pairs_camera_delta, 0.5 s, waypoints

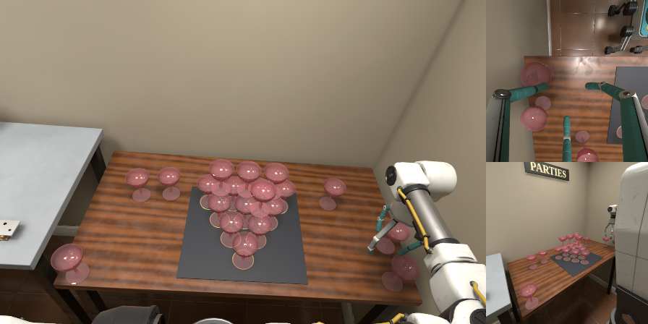R 420 244 942, -8 71 70, -85 -41 32, 88, tips 0 -50 199, 44 25 200, -44 25 199. Base. Camera 1733, 7 -71 -70

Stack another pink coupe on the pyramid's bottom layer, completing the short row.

position x=+81 y=+50 z=+0 rotation rx=+0.0 ry=+0.3 rz=-0.3 thumb thumb_x=+0 thumb_y=+0 thumb_z=+0 index index_x=+1 index_y=+1 index_z=+0 middle middle_x=+0 middle_y=+0 middle_z=+0 | base forward=+0 left=+0 turn_left=+0.0
